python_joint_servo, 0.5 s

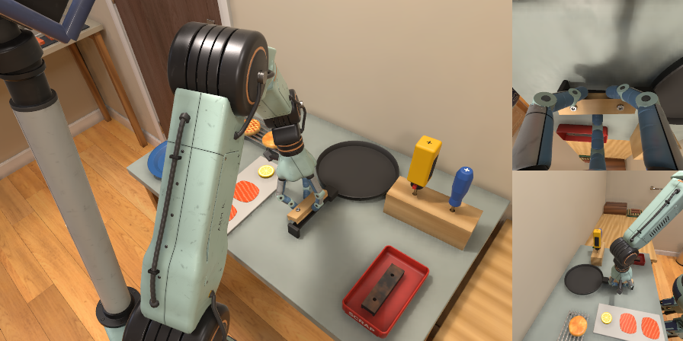R joints -34 23 110 -24 52 70, 362 184 51, -1 -29 -96, 94 -32 9, 36, tips 0 -25 145, 22 11 145, -25 14 146. Torso joints 249. Base. Camera -15 -277 768, 34 62 -70, 81 -58 -12
arm.servo_j([-0.589, 0.401, 1.921, -0.415, 0.906, 1.229])
arm.gripper.move(0.036)
arm.move_thumb(0.000, -0.025, 0.145)
arm.move_index(0.022, 0.011, 0.145)
arm.move_middle(-0.025, 0.014, 0.146)
torso.move(0.249)
base.move(0.000, 0.000, 0.000)

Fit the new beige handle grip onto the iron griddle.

arm.servo_j([-0.593, 0.392, 1.970, -0.480, 0.824, 1.296])
arm.gripper.move(0.021)
arm.move_thumb(0.000, -0.022, 0.144)
arm.move_index(0.017, 0.012, 0.144)
arm.move_middle(-0.017, 0.008, 0.143)
